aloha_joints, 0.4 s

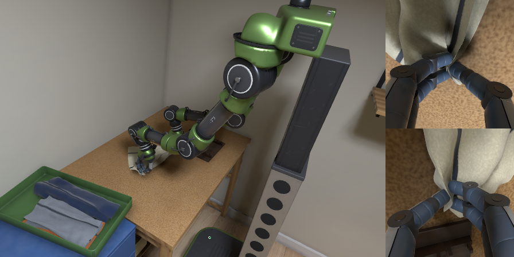R joints -11 11 73 7 -110 14, 500 -131 30, 22 0 -98, 97 -3 22, 0, tips 0 -8 146, 12 6 147, -12 5 147. L joints -14 21 58 7 -109 13, 527 102 23, 15 -1 -99, -99 3 -15, 0, tips 0 8 146, 12 -5 147, -12 -6 148. Torso joints 757. Base. Camera -67 945 939, 33 -79 -52, -88 -45 13
[-0.242, 0.358, 1.013, 0.121, -1.900, 0.222, 0.00, 0.000, 0.008, 0.146, 0.012, -0.005, 0.147, -0.012, -0.006, 0.148, -0.199, 0.194, 1.272, 0.116, -1.925, 0.248, 0.00, 0.000, -0.008, 0.146, 0.012, 0.006, 0.147, -0.012, 0.005, 0.147, 0.757, 0.000, 0.000, 0.000]

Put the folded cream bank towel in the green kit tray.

[-0.256, 0.250, 1.262, 0.099, -1.917, 0.244, 0.00, 0.000, -0.017, 0.132, 0.012, 0.014, 0.137, -0.012, 0.015, 0.136, -0.209, 0.127, 1.440, 0.099, -1.929, 0.261, 0.00, 0.000, 0.017, 0.132, 0.012, -0.015, 0.137, -0.012, -0.013, 0.137, 0.757, 0.000, 0.000, 0.000]
